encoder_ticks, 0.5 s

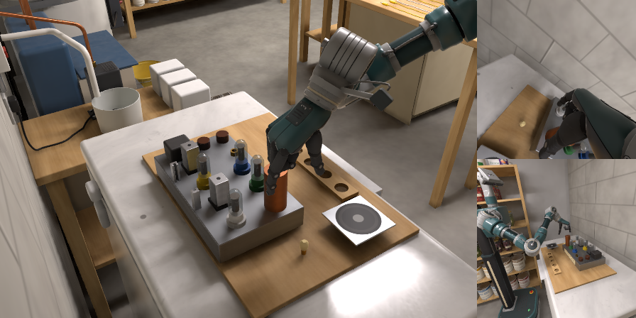R joints 53 20 -42 105 30 -98 39, 585 -16 164, 1 1 -100, 99 17 1, 62, tips 15 -8 124, 15 95 125, 6 43 74, -10 40 66, -22 39 59. Torso joints 713. Base. Camera 854 516 652, -25 -76 -60, -94 34 -4
2651,2273,1569,3240,2388,936,2489,62,15,-8,124,15,95,125,6,43,74,-10,40,66,-22,39,59,713,0,0,2048

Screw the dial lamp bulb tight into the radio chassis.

2564,2241,1497,3202,2290,1036,2521,36,15,9,124,15,71,125,6,43,74,-10,40,65,-22,39,59,714,0,0,2048
